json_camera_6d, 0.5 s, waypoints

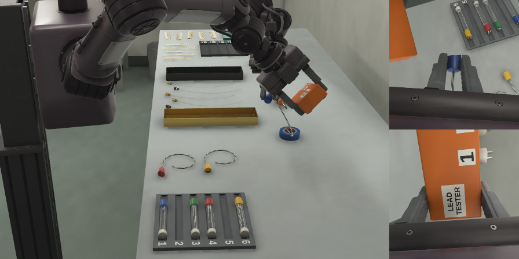R 263 -71 1216, 71 64 30, 69 -72 -9, 64. L 186 -88 1335, -15 92 -37, -94 -1 34, 18. Camera 727, 0 -90 -43
{"right": {"position": [0.263, -0.071, 1.216], "rotation": [-0.160, -0.275, 0.948, 0.689, -0.719, -0.093], "gripper": 0.064}, "left": {"position": [0.186, -0.088, 1.335], "rotation": [-0.311, -0.401, -0.862, -0.939, -0.013, 0.345], "gripper": 0.018}}

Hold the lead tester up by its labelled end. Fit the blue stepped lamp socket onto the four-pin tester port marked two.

{"right": {"position": [0.268, -0.140, 1.189], "rotation": [-0.454, 0.396, 0.799, 0.290, -0.782, 0.552], "gripper": 0.054}, "left": {"position": [0.232, -0.151, 1.316], "rotation": [-0.228, -0.346, -0.910, -0.974, 0.088, 0.210], "gripper": 0.000}}
